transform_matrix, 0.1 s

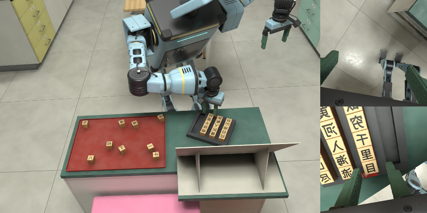R 496 -75 74, -1 -1 -100, -77 -64 1, 40. L 413 312 282, 0 0 -100, 0 -100 0, 110. Base. Camera 1286 -592 1056, -67 23 -71, 40 91 -8
right matrix: 0.643 -0.766 -0.007 0.496 -0.766 -0.643 -0.008 -0.075 0.001 0.010 -1.000 0.074; gripper: 0.040
left matrix: 1.000 0.001 0.001 0.413 0.001 -1.000 0.000 0.312 0.001 0.000 -1.000 0.282; gripper: 0.110
base: 0.000 0.000 0.000

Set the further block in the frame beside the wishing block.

right matrix: 0.595 -0.803 -0.007 0.485 -0.803 -0.595 -0.007 -0.108 0.001 0.010 -1.000 0.078
left matrix: 1.000 0.002 0.001 0.413 0.002 -1.000 0.000 0.312 0.001 0.000 -1.000 0.282
